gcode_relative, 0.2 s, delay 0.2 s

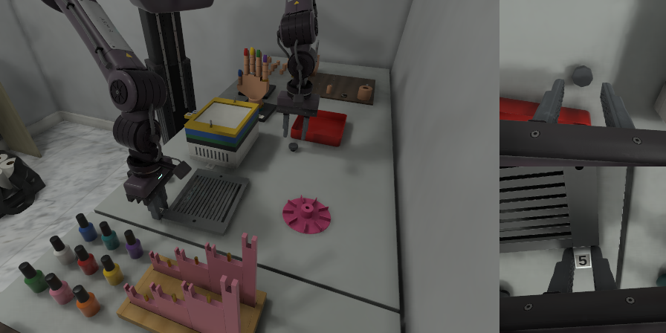R 599 -332 15, 0 0 -100, 61 -79 0, 19. L 582 100 59, 0 0 -100, -77 -63 0, 42. Base. Camera 1091 -424 495, -64 46 -61, 58 82 0

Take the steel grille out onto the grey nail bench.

T1 G91 G1 X0.2 Y0.5 Z-0.4 A-0.2 B0.1 C0.0 S32.3
